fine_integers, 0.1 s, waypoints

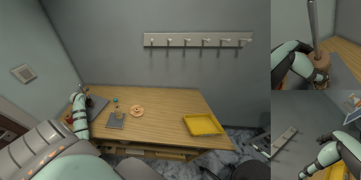R 429 -272 309, 68 72 11, 73 -68 -4, 81, tips 13 -10 103, 18 89 104, 3 90 105. L 290 690 134, 59 18 -78, 28 -96 0, 51, tips 13 -8 105, 18 -71 105, 3 -72 105. Base. Head 33 40. Camera 82 47 678, 62 42 -67, 54 -84 -2
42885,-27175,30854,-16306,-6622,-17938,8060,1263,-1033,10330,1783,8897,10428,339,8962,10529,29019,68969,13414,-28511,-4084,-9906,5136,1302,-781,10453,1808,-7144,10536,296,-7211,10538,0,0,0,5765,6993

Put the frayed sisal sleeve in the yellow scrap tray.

42932,-27150,30840,-16301,-6619,-17941,8060,1258,-1031,10331,1784,8896,10429,337,8961,10529,28962,68956,13494,-28610,-4152,-9888,3526,1351,-2334,10305,1710,-6682,10529,349,-7114,10537,-11,-18,-1,5590,6993
